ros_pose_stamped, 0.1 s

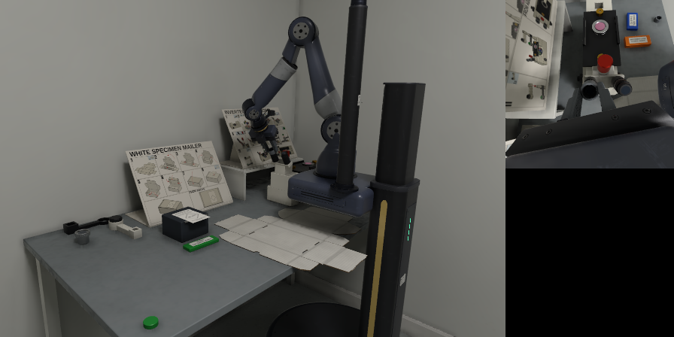R 378 -7 1009, 3 -62 -79, -97 -21 13, 31. Base. Camera -572 1160 1265, 65 -72 -22, -74 -67 2
pose: {position: {x: 0.3775, y: -0.0065, z: 1.0086}, orientation: {x: 0.749, y: -0.576, z: 0.213, w: 0.249}}
gripper: {position: 0.0313}
base: {forward: 0.0000, left: 0.0000, turn_left: 0.000}

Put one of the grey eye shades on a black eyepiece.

pose: {position: {x: 0.3769, y: -0.0068, z: 1.0064}, orientation: {x: 0.751, y: -0.576, z: 0.208, w: 0.248}}
gripper: {position: 0.0413}
base: {forward: -0.0001, left: 0.0000, turn_left: 0.000}
